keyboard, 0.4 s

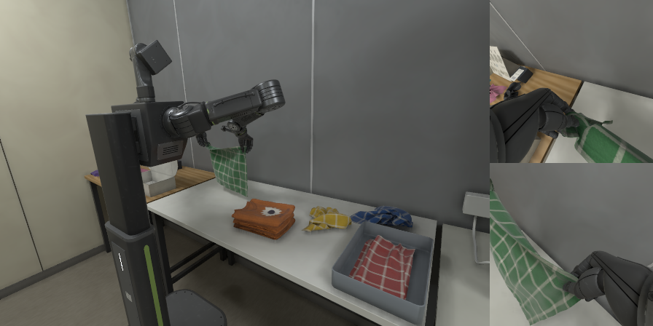R -23 251 1219, -8 99 15, 50 -9 86, 0, tips 14 38 104, 18 45 106, 4 39 106, -11 39 102, -23 40 92. L -258 251 1481, 32 92 -21, 23 -30 -93, 0, tips 14 -42 104, 17 -48 107, 3 -38 105, -11 -38 102, -23 -40 91. Base. Camera 547, -2 25 97, 100 6 0

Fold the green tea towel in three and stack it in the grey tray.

R> a2 f1 s3 L> d1 f1 k4 q4 j10
